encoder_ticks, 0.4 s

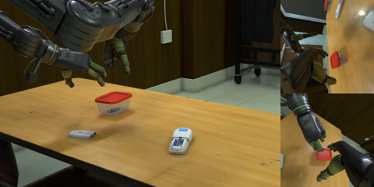R joints 33 43 -29 86 82 -78 -57, 479 -252 161, -1 0 -100, 27 96 0, 96, tips 15 -12 123, 21 106 124, 4 106 125, -13 107 122, -28 104 102. L joints 57 -5 -107 84 -5 -71 46, 442 -158 112, 64 25 -73, -48 86 -13, 84, tips 15 3 124, 23 -96 126, 6 -97 125, -10 -40 66, -21 -39 60. Torso joints 205. Camera -466 -1158 430, 73 63 -26, 65 -76 -3
2426,2542,1716,3024,2983,1155,1397,96,15,-12,123,21,106,124,4,106,125,-13,107,122,-28,104,102,2694,1991,831,3002,1988,1242,2566,84,15,3,124,23,-96,126,6,-97,125,-10,-40,66,-21,-39,60,205

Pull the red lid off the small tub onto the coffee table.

2573,2374,1609,2780,2982,1058,1130,96,15,-12,123,21,106,124,4,106,125,-13,107,122,-28,104,102,2615,1964,843,2882,1860,1405,2375,84,15,3,125,23,-96,126,6,-97,125,-10,-40,67,-21,-39,60,205
